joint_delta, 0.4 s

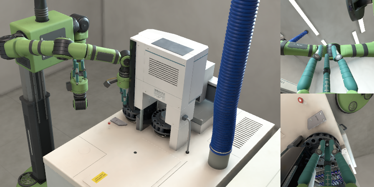R joints 104 -15 -122 47 -55 75 138, 532 94 92, 0 0 -100, -100 -9 0, 14. L joints 4 -7 -39 89 -3 83 -134, 330 -20 263, 0 0 100, -100 -9 0, 27. Torso joints 866. Camera 1555 -1031 1096, -54 65 -53, 76 65 4

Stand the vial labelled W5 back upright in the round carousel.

R501501500503500499501515
